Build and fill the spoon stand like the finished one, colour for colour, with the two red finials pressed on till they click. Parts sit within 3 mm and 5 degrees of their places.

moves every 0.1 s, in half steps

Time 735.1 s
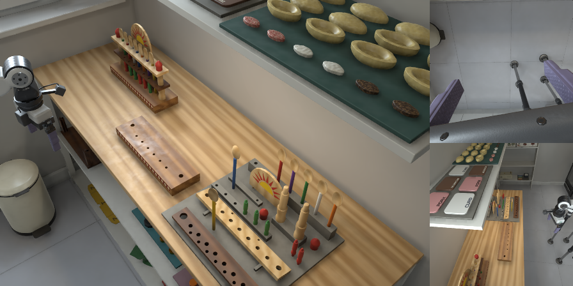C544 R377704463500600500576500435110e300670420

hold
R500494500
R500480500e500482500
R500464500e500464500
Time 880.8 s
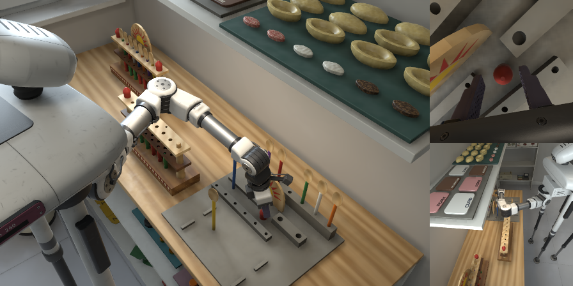C544 R541765446521598502513500401048e459691501

R500544500
R500534500
R500522500
R500512500
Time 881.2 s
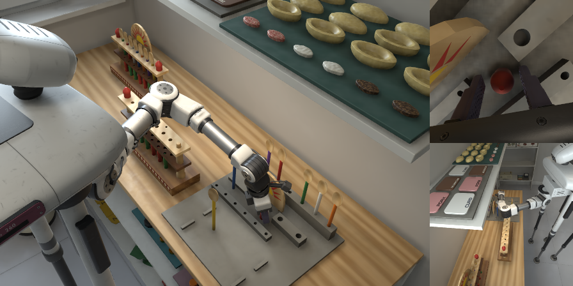C544 R541772446521598502513499401048e460695500

R500506500
hold
hold
R500498500500500500460
R500498500500500500460
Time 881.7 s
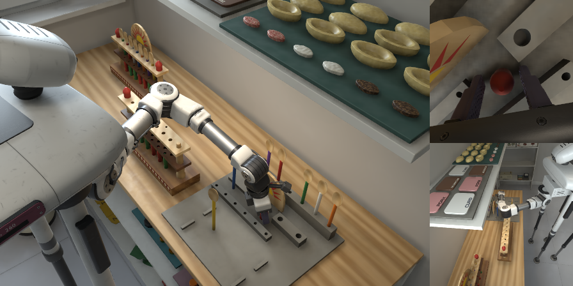C544 R541772446521598502513499401048e460695500

R500500500500500500460
hold
hold
R500500500500500500462
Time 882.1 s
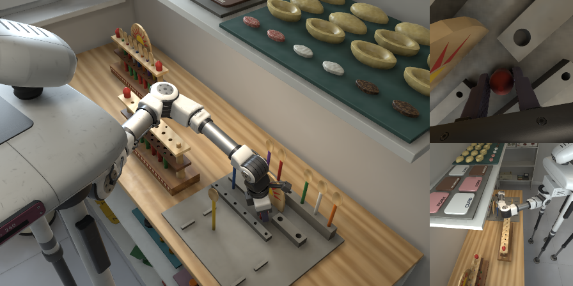C544 R541772446521598502513499401029e460695500

hold
hold
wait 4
R500480500
R500460500
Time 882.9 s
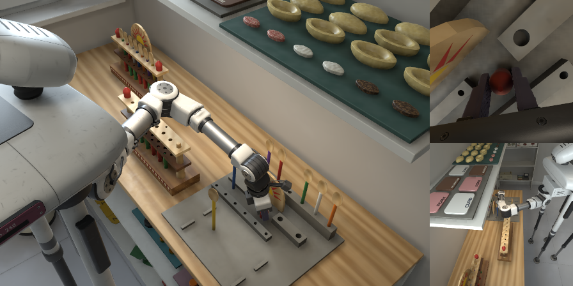C544 R541770446521598502513500401029e459695500

R500444500
R495438502
R480430511499496502500e476470509
R459424523499490502500
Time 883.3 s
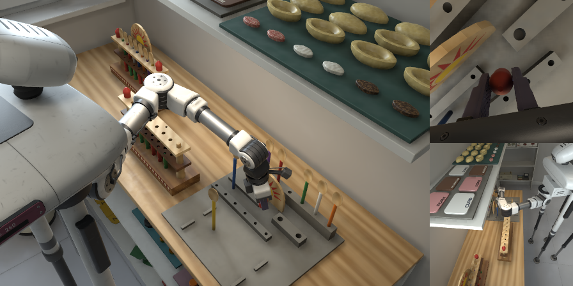C544 R538756447521598502515499401029e457688501

R435426539500484500500
R415432548502482501500
R406436554501480503500
R402440557499476502500
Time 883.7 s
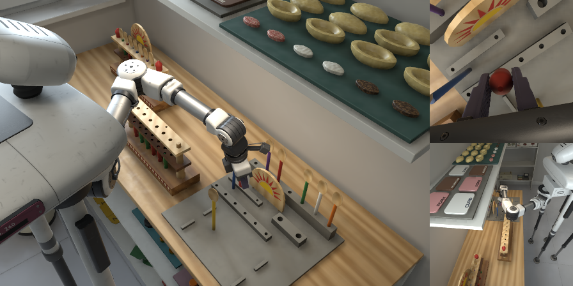C544 R520742457520598506528500404029e438679506

R402444557499474502500
R400446558499474502500
R400446558499474502500e371482489
R400446558500474500500
